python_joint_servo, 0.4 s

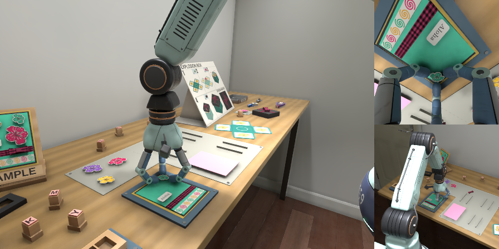R joints -8 44 98 -2 31 6, 496 73 6, -1 0 -100, 100 6 -1, 30, tips 0 -23 132, 20 11 132, -20 12 133. Torso joints 286. Base. Camera 247 502 308, 38 -87 -31, -91 -41 2
arm.servo_j([-0.137, 0.771, 1.707, -0.026, 0.545, 0.102])
arm.gripper.move(0.030)
arm.move_thumb(0.000, -0.023, 0.132)
arm.move_index(0.020, 0.011, 0.132)
arm.move_middle(-0.020, 0.012, 0.133)
torso.move(0.286)
base.move(0.000, 0.000, 0.000)

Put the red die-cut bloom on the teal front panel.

arm.servo_j([-0.139, 0.749, 1.712, -0.026, 0.562, 0.103])
arm.move_middle(-0.020, 0.011, 0.133)
